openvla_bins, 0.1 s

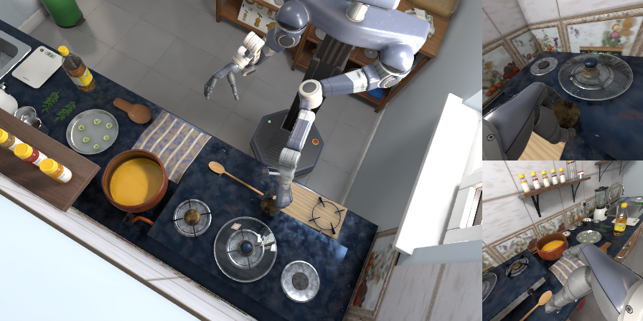R -76 -254 1214, -6 94 33, -99 -1 -13, 96, tips 15 -12 123, 21 106 124, 4 106 125, -13 107 122, -28 104 102. L 117 185 1257, -42 44 80, -31 -89 32, 40, tips 15 -9 124, 15 -84 126, 6 -45 62, -11 -43 56, -22 -42 51. Base. Camera 1386, 7 -35 -93

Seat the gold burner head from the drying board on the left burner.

128 129 128 128 128 128 255 128 128 128 128 128 128 128 128 128 128 128 128 128 128 128 128 129 128 128 128 128 66 128 128 128 128 128 128 128 128 128 128 128 128 128 128 128 129 128 128
